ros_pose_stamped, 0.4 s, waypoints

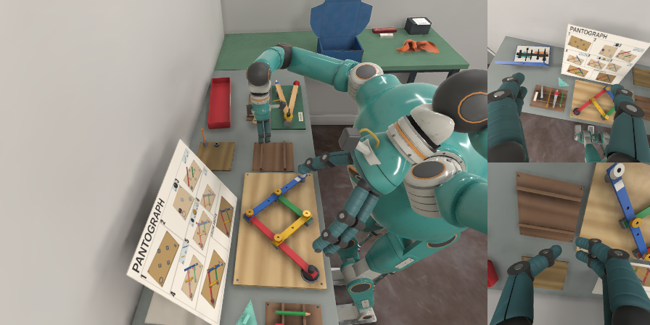R 428 -162 148, -3 2 -100, -12 99 3, 21, tips 0 -19 145, 12 18 146, -12 18 147. L 378 376 434, 68 -2 -73, 3 -100 6, 126, tips 0 75 145, 12 -74 147, -12 -74 147. Base. Camera 475 678 809, 2 -73 -68, -100 3 -6
right_pose: {position: {x: 0.4284, y: -0.1620, z: 0.1483}, orientation: {x: 0.059, y: -0.998, z: -0.012, w: 0.014}}
right_gripper: {position: 0.0206}
right_thumb: {thumb_x: 0.0000, thumb_y: -0.0194, thumb_z: 0.1453}
right_index: {index_x: 0.0115, index_y: 0.0183, index_z: 0.1464}
right_middle: {middle_x: -0.0115, middle_y: 0.0182, middle_z: 0.1466}
left_pose: {position: {x: 0.3782, y: 0.3759, z: 0.4345}, orientation: {x: 0.931, y: 0.026, z: 0.364, w: 0.021}}
left_gripper: {position: 0.1261}
left_thumb: {thumb_x: 0.0000, thumb_y: 0.0751, thumb_z: 0.1454}
left_index: {index_x: 0.0115, index_y: -0.0741, index_z: 0.1465}
left_middle: {middle_x: -0.0115, middle_y: -0.0741, middle_z: 0.1465}
base: {forward: 0.0000, left: 0.0000, turn_left: 0.000}

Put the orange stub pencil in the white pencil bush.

right_pose: {position: {x: 0.5509, y: -0.2389, z: 0.1488}, orientation: {x: 0.070, y: -0.998, z: -0.005, w: 0.007}}
right_gripper: {position: 0.0215}
right_thumb: {thumb_x: 0.0000, thumb_y: -0.0201, thumb_z: 0.1453}
right_index: {index_x: 0.0115, index_y: 0.0190, index_z: 0.1464}
right_middle: {middle_x: -0.0115, middle_y: 0.0187, middle_z: 0.1465}
left_pose: {position: {x: 0.3784, y: 0.3760, z: 0.4345}, orientation: {x: 0.931, y: 0.026, z: 0.363, w: 0.021}}
base: {forward: -0.0001, left: 0.0001, turn_left: 0.000}
